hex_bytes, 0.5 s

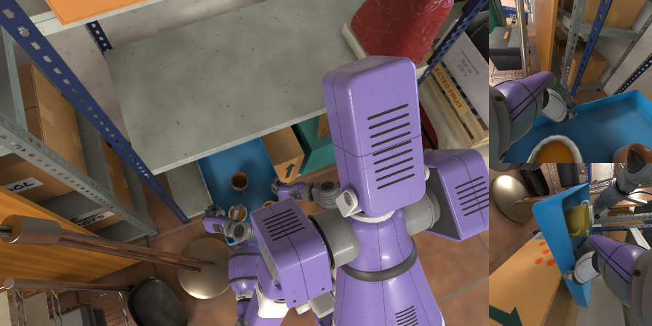R 117 1211 384, -26 70 66, -93 1 -37, 0, tips 16 40 124, 21 52 125, 3 52 125, -13 53 121. L -128 1203 295, -9 73 68, 96 -12 26, 0, tips 15 -38 123, 21 -50 124, 5 -50 124, -13 -50 122. Camera 1702, -1 93 36, 100 1 0

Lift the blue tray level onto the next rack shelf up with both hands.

6167FC622800800800FFB8008008008008008008008008008008008009D385A60C7EE8227FFFFF800800800800800800800800800800800800
